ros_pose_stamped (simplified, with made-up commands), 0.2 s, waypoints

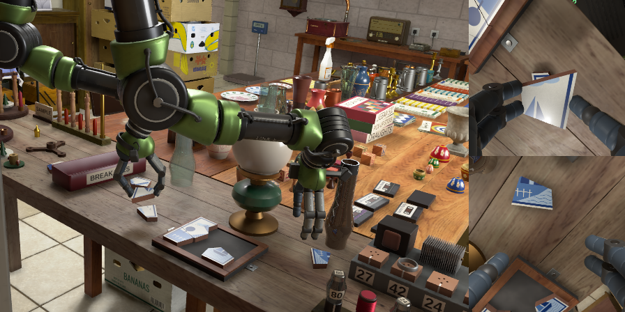R 504 -256 893, 0 0 -100, -39 -92 0, 78, tips 0 -48 145, 12 47 147, -12 47 147. L 277 76 863, 16 -10 -98, -85 48 -19, 46, tips 0 31 145, 12 -33 147, -12 -30 146. Base. Camera -172 -964 1380, 53 78 -34, 84 -53 9
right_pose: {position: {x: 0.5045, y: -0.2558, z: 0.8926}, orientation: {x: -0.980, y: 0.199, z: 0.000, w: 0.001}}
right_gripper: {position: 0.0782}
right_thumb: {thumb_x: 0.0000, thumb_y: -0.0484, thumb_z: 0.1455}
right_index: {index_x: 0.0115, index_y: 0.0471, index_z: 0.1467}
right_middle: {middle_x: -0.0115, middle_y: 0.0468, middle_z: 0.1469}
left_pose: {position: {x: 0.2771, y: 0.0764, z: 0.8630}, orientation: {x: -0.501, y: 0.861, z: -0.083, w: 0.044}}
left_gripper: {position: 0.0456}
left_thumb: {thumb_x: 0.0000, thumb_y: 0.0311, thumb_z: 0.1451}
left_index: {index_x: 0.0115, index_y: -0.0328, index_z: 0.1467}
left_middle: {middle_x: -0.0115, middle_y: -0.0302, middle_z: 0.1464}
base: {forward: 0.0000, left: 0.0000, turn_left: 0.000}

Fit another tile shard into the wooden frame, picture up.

right_pose: {position: {x: 0.5041, y: -0.2558, z: 0.8928}, orientation: {x: -0.980, y: 0.198, z: 0.003, w: -0.001}}
right_gripper: {position: 0.0781}
right_thumb: {thumb_x: 0.0000, thumb_y: -0.0480, thumb_z: 0.1454}
right_index: {index_x: 0.0115, index_y: 0.0475, index_z: 0.1467}
right_middle: {middle_x: -0.0115, middle_y: 0.0472, middle_z: 0.1469}
left_pose: {position: {x: 0.2763, y: 0.0393, z: 0.8693}, orientation: {x: -0.682, y: 0.729, z: -0.055, w: 0.019}}
left_gripper: {position: 0.0313}
left_thumb: {thumb_x: 0.0000, thumb_y: 0.0202, thumb_z: 0.1427}
left_index: {index_x: 0.0115, index_y: -0.0228, index_z: 0.1448}
left_middle: {middle_x: -0.0115, middle_y: -0.0220, middle_z: 0.1447}
base: {forward: 0.0010, left: -0.0004, turn_left: 0.000}
